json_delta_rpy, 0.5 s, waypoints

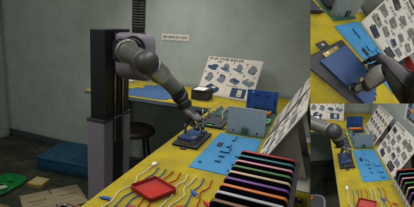R 383 -83 38, -7 0 -100, 100 -2 -7, 45, tips 12 1 104, 13 78 106, 5 38 53, -8 36 47. Base. Camera 831 -1435 515, -42 88 -24, 90 44 4

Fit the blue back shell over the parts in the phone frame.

{"arm": {"position": {"x": -0.5, "y": -0.2, "z": -5.1}, "rotation": {"roll": 0.0, "pitch": 0.3, "yaw": 0.0}, "grip": 0.58, "thumb": {"thumb_x": -0.1, "thumb_y": -2.1, "thumb_z": 1.0}, "index": {"index_x": -0.2, "index_y": 2.3, "index_z": -0.1}, "middle": {"middle_x": 0.0, "middle_y": 0.0, "middle_z": -0.1}, "ring": {"ring_x": 0.0, "ring_y": -0.2, "ring_z": 0.8}}}
